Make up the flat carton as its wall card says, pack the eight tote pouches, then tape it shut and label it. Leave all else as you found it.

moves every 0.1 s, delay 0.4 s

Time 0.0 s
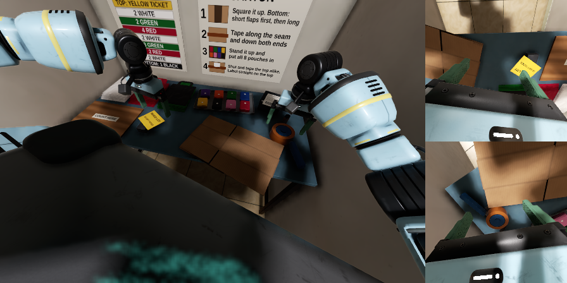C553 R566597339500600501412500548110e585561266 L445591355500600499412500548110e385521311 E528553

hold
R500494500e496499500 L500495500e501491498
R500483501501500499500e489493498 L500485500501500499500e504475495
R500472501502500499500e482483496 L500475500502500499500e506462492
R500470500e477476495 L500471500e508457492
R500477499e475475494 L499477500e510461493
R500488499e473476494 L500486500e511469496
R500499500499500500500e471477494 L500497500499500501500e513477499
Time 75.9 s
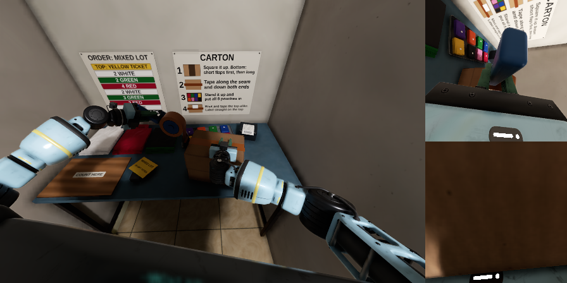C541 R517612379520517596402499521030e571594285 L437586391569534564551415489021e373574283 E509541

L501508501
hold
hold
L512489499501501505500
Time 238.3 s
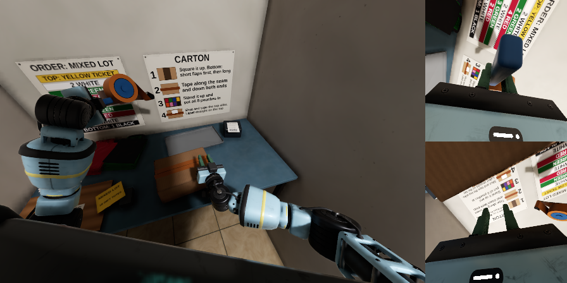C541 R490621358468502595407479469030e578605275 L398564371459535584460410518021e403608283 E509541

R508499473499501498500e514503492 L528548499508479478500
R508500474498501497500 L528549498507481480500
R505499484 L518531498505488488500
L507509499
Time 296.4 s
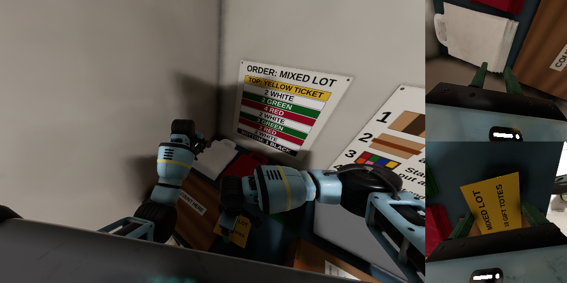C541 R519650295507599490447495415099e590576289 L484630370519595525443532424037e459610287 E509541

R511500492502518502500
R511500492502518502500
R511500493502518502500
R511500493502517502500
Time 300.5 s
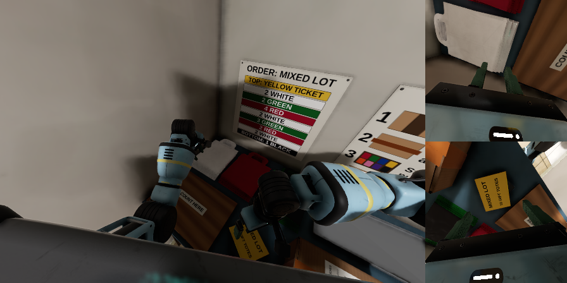C541 R532627287495600499405495468110e611568280 L484630370519595525443532424037e459610287 E509541

done
